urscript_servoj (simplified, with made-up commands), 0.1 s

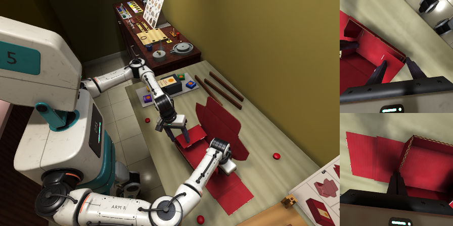R joints 85 22 -95 65 85 -71 21, 613 -134 17, 16 7 -98, -38 92 1, 2. L joints 88 26 -90 106 78 -83 140, 461 46 85, 20 -10 -98, -85 48 -22, 70. Torso joints 371. Base. Camera 382 -483 874, 6 67 -74, 97 -21 -11
right: servoj([1.4771, 0.3908, -1.6667, 1.1369, 1.4885, -1.2465, 0.3749])
right: rq_move(251)
left: servoj([1.5370, 0.4610, -1.5629, 1.8443, 1.3630, -1.4416, 2.4472])
left: rq_move(116)
set_torso([0.371])
set_base([0.000, 0.000, 0.0000])

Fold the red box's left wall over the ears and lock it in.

right: servoj([1.4528, 0.3821, -1.6756, 1.1140, 1.4837, -1.2257, 0.3604])
right: rq_move(255)
left: servoj([1.5283, 0.4796, -1.5605, 1.8727, 1.3172, -1.4237, 2.5237])
